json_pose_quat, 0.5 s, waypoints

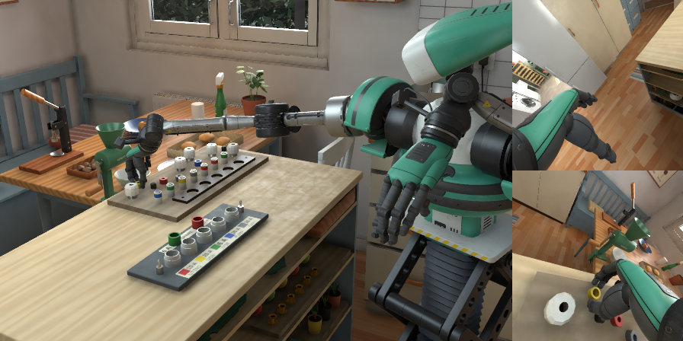R 387 -828 34, -1 -1 -100, -3 -100 1, 28, tips 15 25 124, 24 67 125, 6 68 125, -10 40 66, -21 40 59. L 443 170 298, 0 0 -100, -100 0 0, 96, tips 15 12 123, 21 -106 124, 4 -106 125, -13 -107 122, -28 -104 102. Base. Camera 1178 696 747, -59 -72 -38, -77 64 -2
{"right": {"position": [0.387, -0.828, 0.034], "rotation": [0.003, 1.000, -0.013, -0.004], "gripper": 0.028, "thumb": [0.015, 0.025, 0.124], "index": [0.024, 0.067, 0.125], "middle": [0.006, 0.068, 0.125], "ring": [-0.010, 0.040, 0.066], "little": [-0.021, 0.040, 0.059]}, "left": {"position": [0.443, 0.170, 0.298], "rotation": [0.000, 0.707, -0.707, 0.000], "gripper": 0.096, "thumb": [0.015, 0.012, 0.123], "index": [0.021, -0.106, 0.124], "middle": [0.004, -0.106, 0.125], "ring": [-0.013, -0.107, 0.122], "little": [-0.028, -0.104, 0.102]}, "base": [0.000, 0.000, 0.000]}

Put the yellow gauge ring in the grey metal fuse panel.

{"right": {"gripper": 0.005, "thumb": [0.014, 0.028, 0.124], "index": [0.024, 0.062, 0.125], "middle": [0.006, 0.065, 0.125], "little": [-0.021, 0.039, 0.059]}, "left": {"position": [0.443, 0.171, 0.298]}}
